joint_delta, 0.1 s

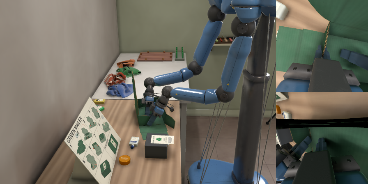R joints -9 14 69 38 -72 -7, 539 -7 19, 14 61 -78, 19 -79 -58, 0. L joints -24 3 88 -16 -65 32, 530 72 20, 51 4 -86, 7 -100 0, 7. Torso joints 740. Base. Camera 619 1570 871, -2 -92 -39, -100 4 -4

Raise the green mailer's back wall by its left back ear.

R529503487498485474500 L475526453489509532499 T499
